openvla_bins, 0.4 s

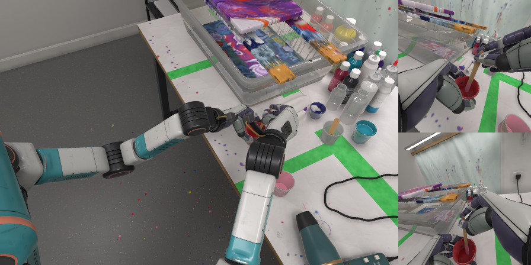R 191 -58 837, -20 -30 93, 90 -44 5, 0, tips 15 43 121, 21 60 122, 3 51 123, -12 51 120, -27 53 107. L 166 -3 901, 70 60 39, -33 76 -57, 50, tips 15 -15 122, 21 -81 123, 4 -79 123, -12 -75 120, -28 -76 107. Camera 1591, -1 -60 -80

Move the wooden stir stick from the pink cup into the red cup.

128 135 142 127 129 126 1 129 124 130 128 129 128 128 131 130 128 128 128 128 128 128 126 127 129 128 127 127 96 128 128 128 128 128 128 128 128 128 128 128 128 128 128 128
